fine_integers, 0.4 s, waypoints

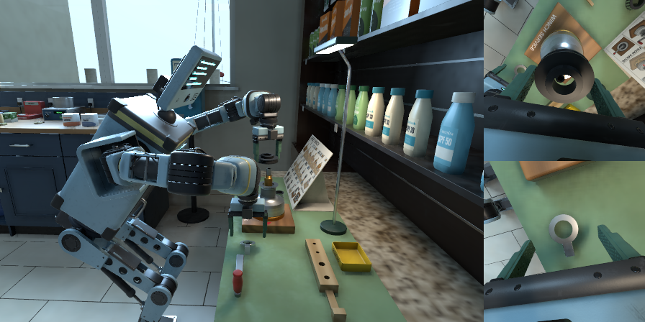R 471 -188 53, 2 3 -100, 100 -5 1, 101. L 541 18 266, 0 -1 -100, 89 46 0, 85. Base. Camera 480 -1055 559, -3 96 -28, 100 4 1
47137,-18826,5266,-22621,-21597,-537,10072,54061,1780,26590,16244,26797,-130,8471,0,0,0

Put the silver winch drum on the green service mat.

47358,-17921,14293,-24530,-17324,-2975,10605,51144,10337,25163,20450,23701,-105,7503,0,2,0
